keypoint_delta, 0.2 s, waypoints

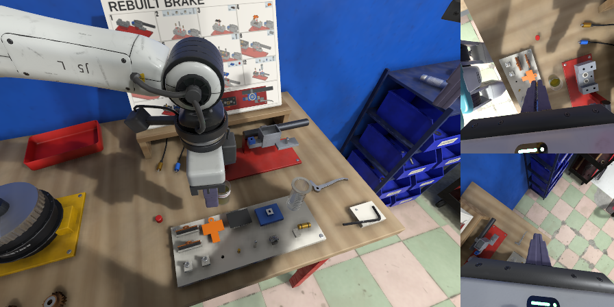R 347 196 299, 18 97 18, 70 0 -71, 0. L -37 375 219, 1 100 -1, -12 1 99, 4. Base. Head 0 48. Camera 481, 0 74 67, 100 0 0

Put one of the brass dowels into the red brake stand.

R500500500 L488486552498500497499500506 B500500500 E500500
